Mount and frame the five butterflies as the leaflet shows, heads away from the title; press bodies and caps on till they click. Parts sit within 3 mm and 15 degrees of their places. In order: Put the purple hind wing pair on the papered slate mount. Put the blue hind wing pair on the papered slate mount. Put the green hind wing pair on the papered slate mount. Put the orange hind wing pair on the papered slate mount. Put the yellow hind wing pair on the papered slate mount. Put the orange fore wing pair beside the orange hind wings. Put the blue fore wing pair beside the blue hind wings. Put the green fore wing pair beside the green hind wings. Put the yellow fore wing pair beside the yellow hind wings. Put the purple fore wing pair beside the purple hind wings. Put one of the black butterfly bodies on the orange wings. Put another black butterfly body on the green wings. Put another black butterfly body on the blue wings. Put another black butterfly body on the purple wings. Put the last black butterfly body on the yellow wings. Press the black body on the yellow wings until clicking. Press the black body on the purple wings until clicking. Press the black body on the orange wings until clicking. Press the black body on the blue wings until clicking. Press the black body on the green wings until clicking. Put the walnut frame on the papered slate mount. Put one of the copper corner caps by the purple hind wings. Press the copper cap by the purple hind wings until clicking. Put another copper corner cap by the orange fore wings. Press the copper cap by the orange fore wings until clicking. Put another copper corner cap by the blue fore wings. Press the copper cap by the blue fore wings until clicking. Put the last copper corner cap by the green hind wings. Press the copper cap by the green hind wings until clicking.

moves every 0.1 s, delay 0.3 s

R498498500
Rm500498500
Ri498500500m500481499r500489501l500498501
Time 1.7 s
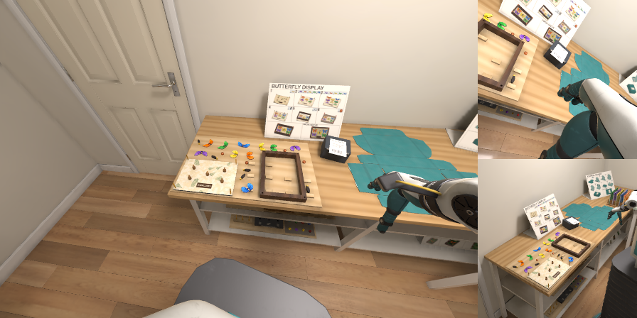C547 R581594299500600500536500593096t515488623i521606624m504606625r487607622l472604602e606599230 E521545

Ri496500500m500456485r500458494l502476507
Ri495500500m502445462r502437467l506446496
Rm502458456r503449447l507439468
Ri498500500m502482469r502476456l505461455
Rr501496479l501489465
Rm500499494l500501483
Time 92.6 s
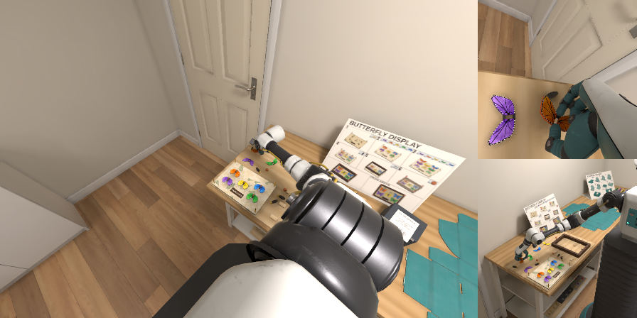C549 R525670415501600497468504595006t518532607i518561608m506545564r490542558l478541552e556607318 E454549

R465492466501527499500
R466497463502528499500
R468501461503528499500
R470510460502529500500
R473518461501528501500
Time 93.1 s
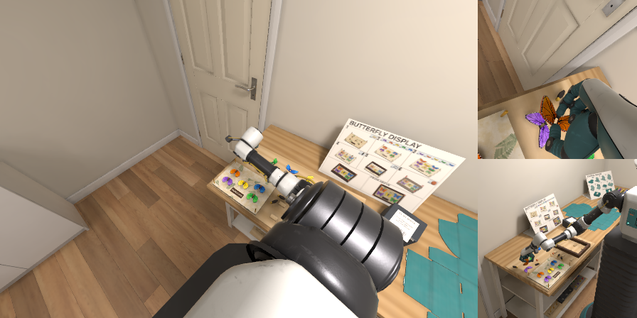C549 R509663401502600496511504599006t518532607i518561608m506545564r490542558l478541552e549616310 E454549

R480523469501522501500
R486523479501516500500
R493515490500509500500
R498505496
hold
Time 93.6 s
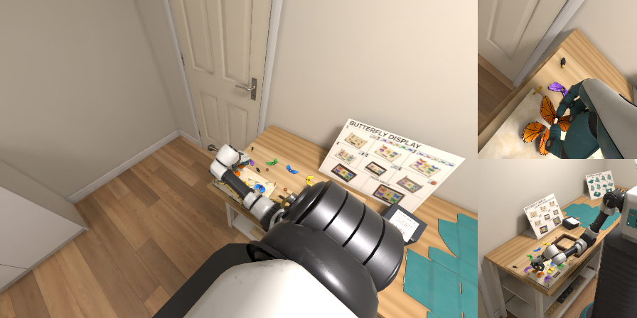C549 R496670384500600500554500584006t518532607i518561608m506545564r490542558l478541552e529628297 E454549

hold
hold
R499500499498501503500
R499502499497502505500
R500502500
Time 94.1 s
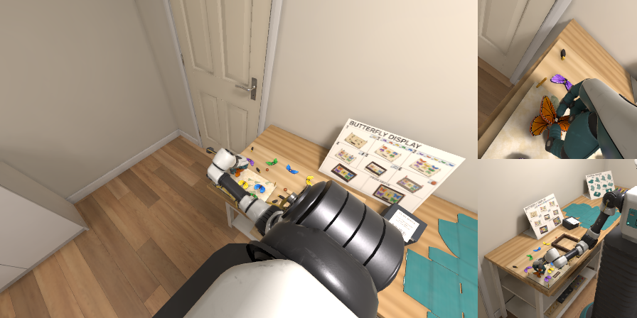C549 R495673383500600499558501581006t518532607i518561608m506545564r490542558l478541552e525629294 E454549

R501502500
R500503499
R500503499
R499503499
R500503499
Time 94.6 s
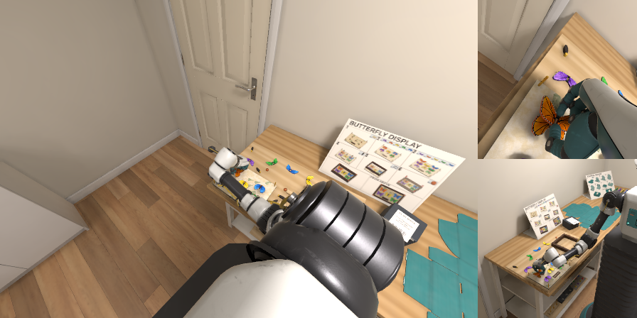C549 R495675383495600497560505580006t518532607i518561608m506545564r490542558l478541552e526628296 E454549

hold
hold
hold
hold
Rt500501499i500498499
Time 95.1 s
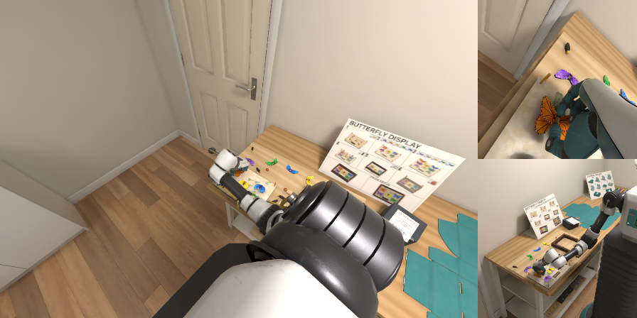C549 R495677383495600497560505580006t518532607i518561608m506545564r490542558l478541552e526628295 E454549

Rt499500500i500499500
Rt500498500i500502500
Rt500495501i500505500
Rt500492500i499509500m500499503r500500502l500500502
Rt500494500m500499505r500499505
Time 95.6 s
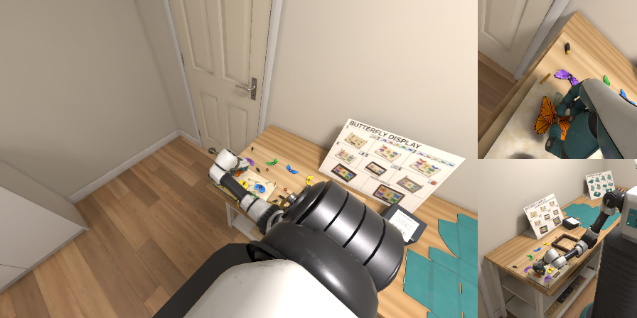C549 R495677383496600497560505580006t517531607i518561608m506545564r490542558l478541552e526628295 E454549

Rm500500506r500500504l501497503
Rm500500506r500500503l501498503
Rm500500505r500500502l500499502
Rr500500502l500500502
Rm500500502r500500502
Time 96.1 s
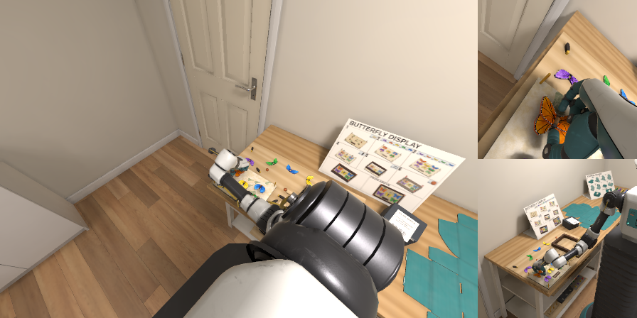C549 R495677383496600497560505580018t518524607i517570608m506544570r490541562l479539555e526628295 E454549

Rl501500502
Rr500499501
Rt500501500i500499500r500499501l500500502
R499496499t499504499i500497499m500500499r500499500l500500501
R499493499t500501500i500499500m500500501r500500501l500500501
R499490499t500503499i500497499m500500499r500500499
R500488499t500499500i500500501m500500501r500500501
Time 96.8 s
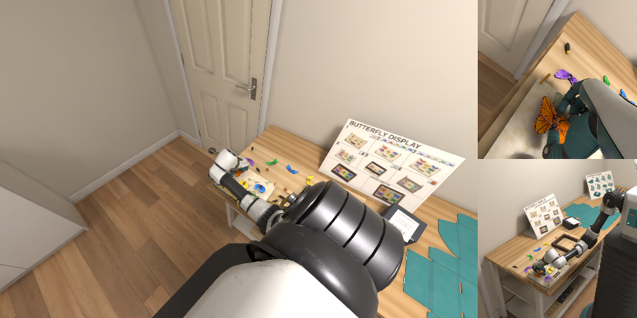C549 R495677383496600497560505580017t518524607i517569608m506544574r490540566l479539559e526628295 E454549

R500485499t499500500
R500483499t500499500i500501500
R499484499
R499486499
hold
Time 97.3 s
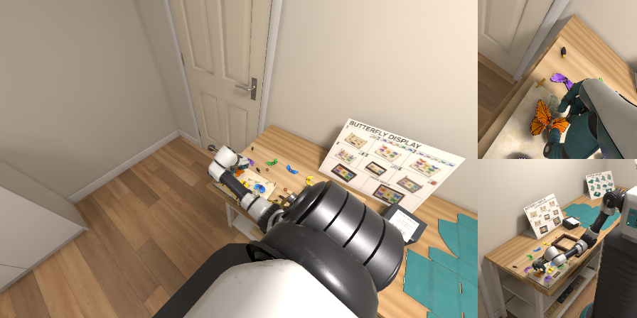C549 R495671383495600497560505580015t517526606i517568608m506544574r490540566l479539559e526628296 E454549

hold
R500498499
hold
hold
B496499500
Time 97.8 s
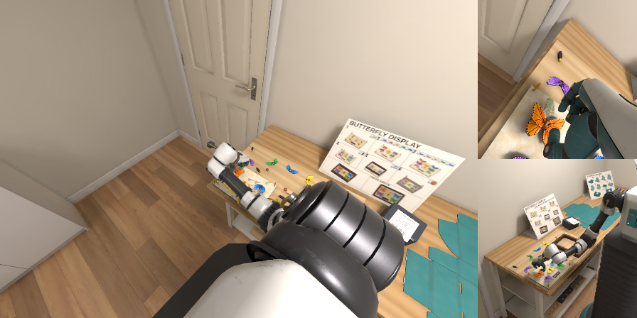C549 R495667383495600497560505580015t517526606i517568607m506544575r490540566l479539560e527628297 E454549

B484498501
B470496501
B465495501
B470496500
B484498500
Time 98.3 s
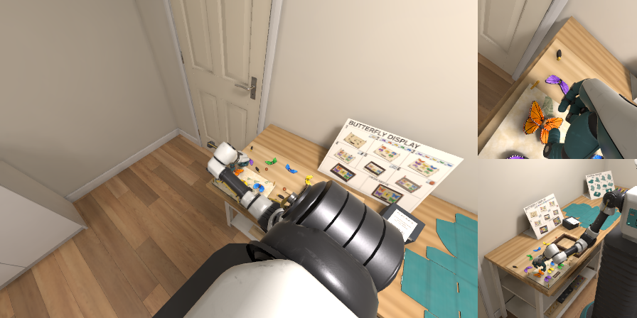C549 R496668382496600496560505580015t517526606i517568607m506544575r490540566l479539560e528628296 E454549

hold
hold
hold
hold
hold
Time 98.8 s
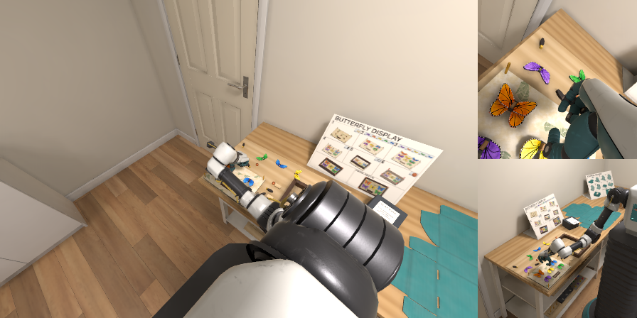C549 R494667384495600497560505580015t517526606i517568607m506544575r490540566l479539560e524628298 E454549

R504497497500500501500
hold
R498499500
hold
hold
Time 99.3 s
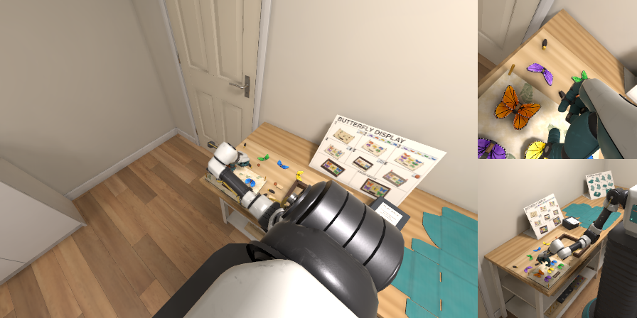C549 R495667383495600497560506580015t517526606i517568607m506544575r490540566l479539560e527628297 E454549

R510496503501501499500
R523493506501502499500
R538490511501504499500
R546488513501505498500
R551487515502505497500
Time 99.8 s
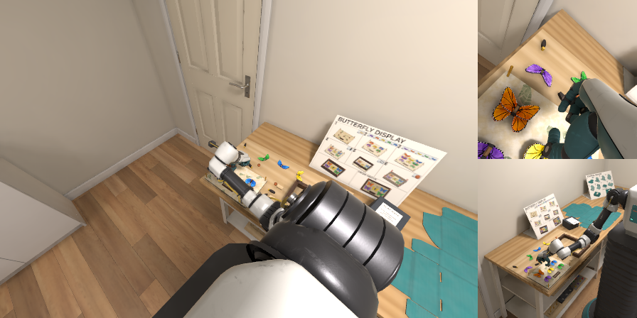C549 R498667384496600497560505580015t517526606i517568607m506544575r490540566l479539560e528628297 E454549

R551486515502505498500
R551487515501506498500
R552489514500506498500
R552495512500506498500
R553501511500506498500
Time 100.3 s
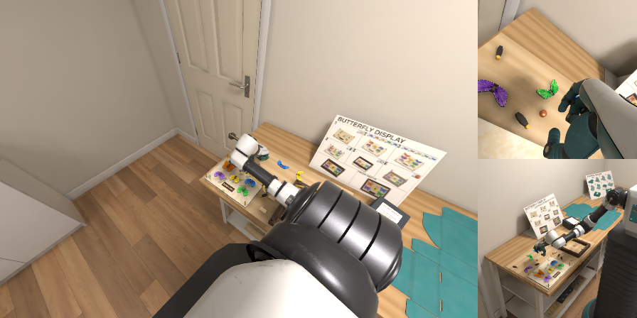C549 R522661391499600500567501574015t517526606i517568607m506544575r490540566l479539560e549620304 E454549

R550513506500506499500
R545523502500505500500
R534526498501503500500
R522522497501502500500
R510513497
